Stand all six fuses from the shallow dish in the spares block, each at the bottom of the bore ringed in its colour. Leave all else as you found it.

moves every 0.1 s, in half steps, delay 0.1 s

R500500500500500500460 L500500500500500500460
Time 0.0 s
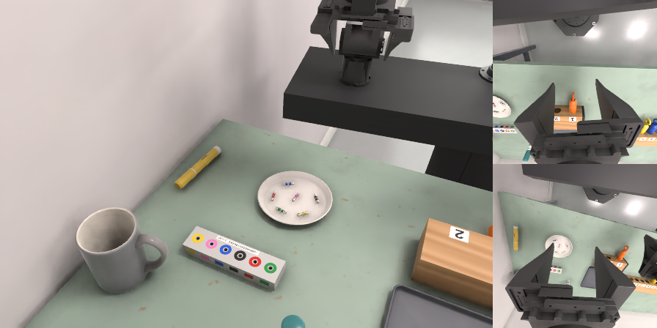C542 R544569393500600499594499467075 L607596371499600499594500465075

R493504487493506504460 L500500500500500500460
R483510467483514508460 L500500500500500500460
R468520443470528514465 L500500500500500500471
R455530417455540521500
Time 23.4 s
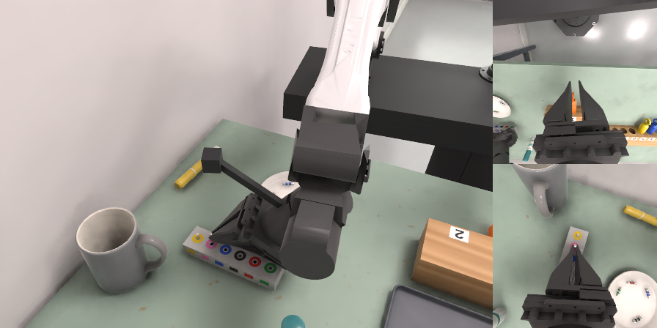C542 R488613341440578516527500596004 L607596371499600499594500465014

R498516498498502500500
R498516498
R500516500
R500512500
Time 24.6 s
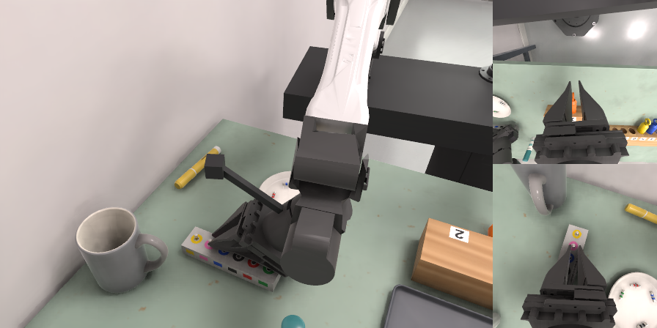C542 R487615341438577517527501596014 L607596371499600499594500465014

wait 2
R513500512500506488500
R524492526501512475500
R543484538497526456500
R559476547490540439500
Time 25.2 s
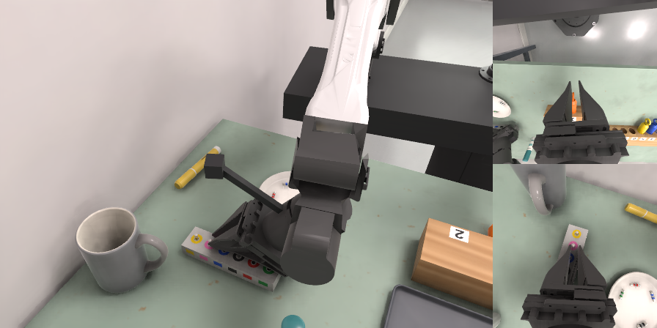C542 R488614342441579517528500596014 L607596371499600499594500465014

R568474543477554427500
R575476536465568419500
R572478522453576420500
R565480509442584424500
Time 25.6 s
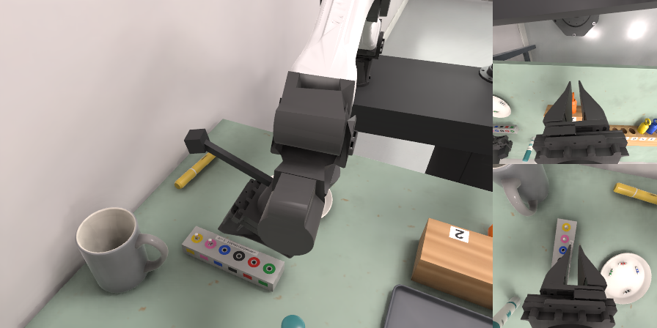C542 R493609346469594516549501587014 L607596371499600499594500465014

R555480499433588432500
R543480489425594442500
R532480485421598453500
R521478481417604464500
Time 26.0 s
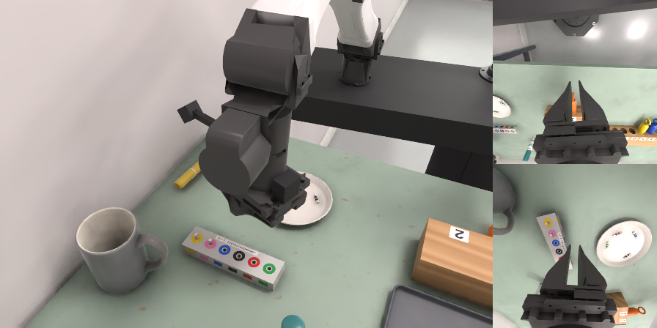C542 R498606350501600494580503560014 L607596371499600499594500465014

R513476485417610474500
R506474489417616484500
R500476498422622496500
R493476506425628503500
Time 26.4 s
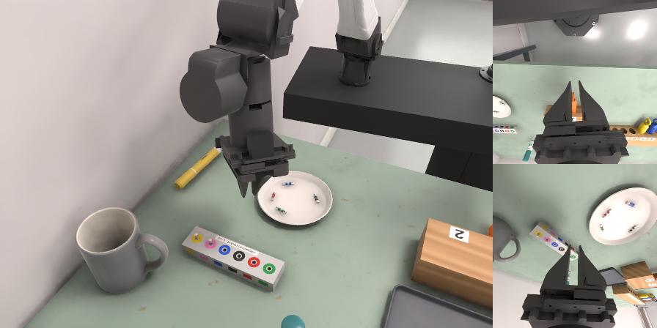C542 R502605356501593462599504512014 L607596371499600499594500465014

R493480514431632510500
R493482524438636517500
R497486535445640521500
R501490547452640524500
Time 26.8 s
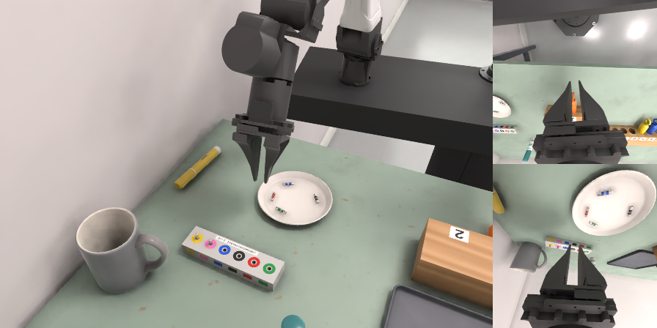C542 R507606363473581448590503457014 L607596371499600499594500465014

R503494556459638527500
R508500562467634527500
R512506559475620528500
R515510554482606524500
